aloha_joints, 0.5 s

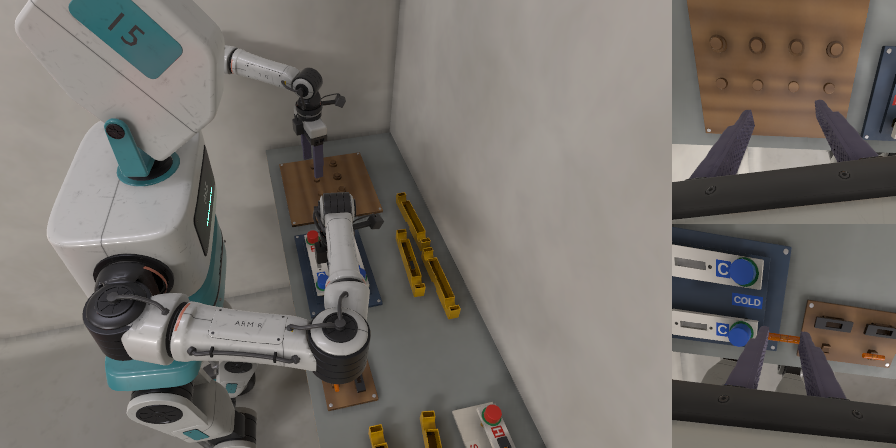R joints 87 16 -95 104 -93 86 -98, 379 -11 97, -1 -1 -100, 11 -99 1, 39. L joints 107 88 -114 116 -92 84 -134, 354 428 108, 0 0 -100, 30 -95 0, 80. Torso joints 384. Base. Camera 325 -643 991, 6 68 -73, 99 -10 -2
[1.873, 1.531, -1.986, 2.023, -1.613, 1.464, -2.347, 0.62, 1.523, 0.276, -1.657, 1.813, -1.629, 1.494, -1.710, 0.31, 0.384, 0.000, 0.000, 0.000]

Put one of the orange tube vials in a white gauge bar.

[1.873, 1.531, -1.985, 2.023, -1.612, 1.464, -2.348, 0.62, 1.476, -0.153, -1.658, 1.225, -1.631, 1.472, -1.866, 0.28, 0.384, 0.000, 0.000, 0.000]
